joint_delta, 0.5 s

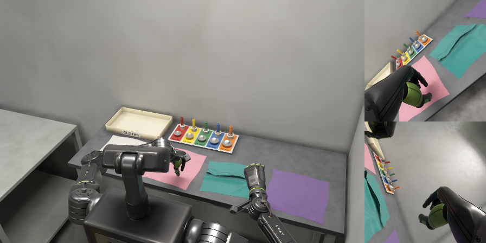R joints 11 64 -22 130 -14 -32 44, 518 -257 162, 86 -10 -50, 46 54 70, 9, tips 15 30 124, 15 64 126, 6 44 74, -10 40 66, -21 39 60. L joints 70 31 -69 109 46 -89 61, 507 75 84, -3 0 -100, -99 13 3, 9, tips 15 -30 124, 15 -63 125, 6 -44 75, -10 -40 66, -22 -39 59. Torso joints 390. Base. Camera -571 -404 1172, 76 32 -57, 36 -93 -5

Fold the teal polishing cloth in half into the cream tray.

R515506477499627444670500t500500500i500500500m500500500r500500499l500500500 L499500499500499501500501t500501500i499499500m500500500r500500500l500500500 B500500500
